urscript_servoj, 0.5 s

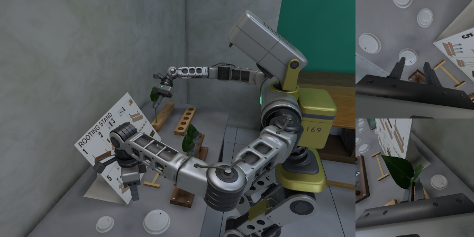R joints 79 37 -75 60 -62 61 -57, 627 -147 147, 27 72 -64, 94 -35 0, 5. L joints 95 64 -87 82 -89 98 -132, 474 410 155, 0 0 -100, 49 -87 0, 48. Torso joints 354. Base. Camera 171 854 722, 27 -81 -52, -96 -29 -4
servoj([1.3864, 0.6451, -1.3016, 1.0544, -1.0772, 1.0698, -0.9960]) # right
rq_move(244) # right
servoj([1.6628, 1.1209, -1.5141, 1.4389, -1.5472, 1.7113, -2.3114]) # left
rq_move(143) # left
set_torso([0.354])
set_base([0.000, 0.000, 0.0000])

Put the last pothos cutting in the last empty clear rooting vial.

servoj([1.4909, 0.6545, -1.2911, 1.0873, -1.0853, 1.1399, -0.8956]) # right
rq_move(240) # right
set_base([0.000, 0.000, -0.0001])
